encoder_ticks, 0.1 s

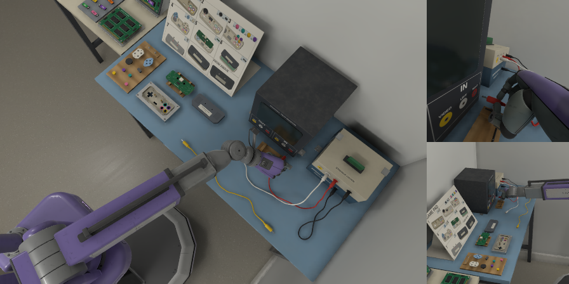R joints 16 76 103 120 46 -67, 710 -301 35, 50 -22 -84, 1 -97 26, 0, tips 18 37 104, 19 58 104, 7 33 77, -8 30 70, -17 30 62. Torso joints 607. Base. Camera 370 -277 1056, 22 21 -95, 64 -77 -2
2225,2915,103,3413,2568,1284,0,18,37,104,19,58,104,7,33,77,-8,30,70,-17,30,62,607,0,0,2048

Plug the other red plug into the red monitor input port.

2223,2915,105,3412,2573,1290,0,18,38,103,19,54,102,7,34,77,-8,29,68,-16,31,62,607,0,0,2048
